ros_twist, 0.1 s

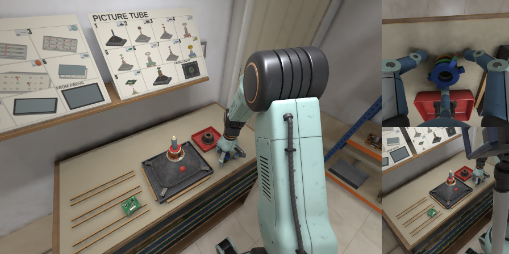R 361 -235 27, 0 0 -100, 54 84 0, 76, tips 0 -46 146, 40 23 147, -40 23 147. Base. Camera 47 165 662, 63 -40 -67, -54 -84 0

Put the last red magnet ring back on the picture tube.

twist: {linear: {x: 0.000, y: 0.000, z: 0.000}, angular: {x: 0.00, y: 0.00, z: 0.00}}
gripper: {position: 0.074}
thumb: {thumb_x: 0.000, thumb_y: 0.026, thumb_z: 0.000}
index: {index_x: -0.027, index_y: -0.010, index_z: 0.000}
middle: {middle_x: 0.020, middle_y: -0.014, middle_z: 0.000}
cmd_vel: {linear: {x: 0.000, y: 0.000}, angular: {z: 0.00}}
